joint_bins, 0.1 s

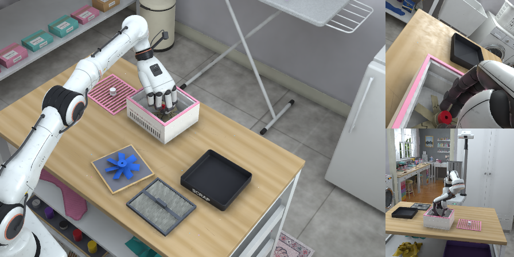R joints -22 61 33 -80 129 69, 759 140 70, 1 0 -100, -11 -99 0, 20, tips 21 44 177, 34 86 178, 9 85 178, -14 57 94, -30 56 85. Torso joints 450. Base. Camera -117 -863 1318, 50 49 -71, 73 -68 6

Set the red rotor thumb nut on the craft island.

128 121 141 136 114 134 6 128 128 128 128 128 128 128 128 128 128 128 128 128 128 128 128 128 128 128
